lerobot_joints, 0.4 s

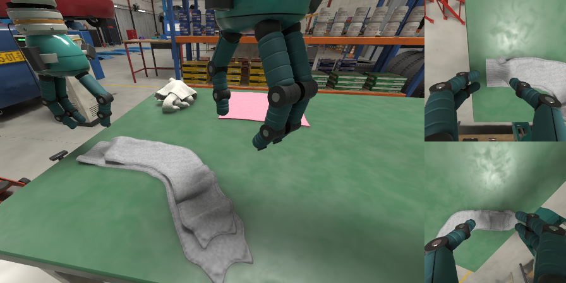R joints 96 35 -73 105 91 -90 -129, 381 3 960, 0 -1 -100, -77 -63 1, 69, tips 0 -44 145, 12 43 147, -12 43 147. L joints 75 75 -72 102 -89 77 -47, 457 308 895, 0 -4 -100, 0 -100 4, 50, tips 0 34 145, 12 -34 146, -12 -34 146. Torso joints 477. Base. Head 9 34. Camera 195 13 1048, 82 12 -57, 15 -99 0
{"right_j1.pos": 95.5, "right_j2.pos": 34.9, "right_j3.pos": -72.5, "right_j4.pos": 105.5, "right_j5.pos": 91.0, "right_j6.pos": -90.1, "right_j7.pos": -129.2, "right_grip.pos": 55, "right_thumb_x.pos": 0.0, "right_thumb_y.pos": -43.7, "right_thumb_z.pos": 145.3, "right_index_x.pos": 11.5, "right_index_y.pos": 42.5, "right_index_z.pos": 146.8, "right_middle_x.pos": -11.5, "right_middle_y.pos": 42.7, "right_middle_z.pos": 146.7, "left_j1.pos": 75.3, "left_j2.pos": 75.3, "left_j3.pos": -71.8, "left_j4.pos": 102.2, "left_j5.pos": -88.6, "left_j6.pos": 76.9, "left_j7.pos": -46.7, "left_grip.pos": 40, "left_thumb_x.pos": 0.0, "left_thumb_y.pos": 33.5, "left_thumb_z.pos": 144.6, "left_index_x.pos": 11.5, "left_index_y.pos": -34.0, "left_index_z.pos": 146.1, "left_middle_x.pos": -11.5, "left_middle_y.pos": -34.1, "left_middle_z.pos": 146.0, "t1.pos": 477.0, "forward.pos": 0.0, "left.pos": 0.0, "turn_left.pos": 0.0, "pan.pos": 8.6, "tilt.pos": 34.4}

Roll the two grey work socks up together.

{"right_j1.pos": 95.5, "right_j2.pos": 34.9, "right_j3.pos": -72.5, "right_j4.pos": 105.5, "right_j5.pos": 91.0, "right_j6.pos": -90.2, "right_j7.pos": -129.2, "right_grip.pos": 55, "right_thumb_x.pos": 0.0, "right_thumb_y.pos": -44.0, "right_thumb_z.pos": 145.4, "right_index_x.pos": 11.5, "right_index_y.pos": 42.9, "right_index_z.pos": 146.9, "right_middle_x.pos": -11.5, "right_middle_y.pos": 43.1, "right_middle_z.pos": 146.8, "left_j1.pos": 72.3, "left_j2.pos": 73.6, "left_j3.pos": -72.8, "left_j4.pos": 100.8, "left_j5.pos": -91.2, "left_j6.pos": 73.6, "left_j7.pos": -47.0, "left_grip.pos": 45, "left_thumb_x.pos": 0.0, "left_thumb_y.pos": 37.1, "left_thumb_z.pos": 145.7, "left_index_x.pos": 11.5, "left_index_y.pos": -36.3, "left_index_z.pos": 146.3, "left_middle_x.pos": -11.5, "left_middle_y.pos": -36.4, "left_middle_z.pos": 146.2, "t1.pos": 477.0, "forward.pos": 0.0, "left.pos": 0.1, "turn_left.pos": 0.0, "pan.pos": 8.4, "tilt.pos": 34.6}
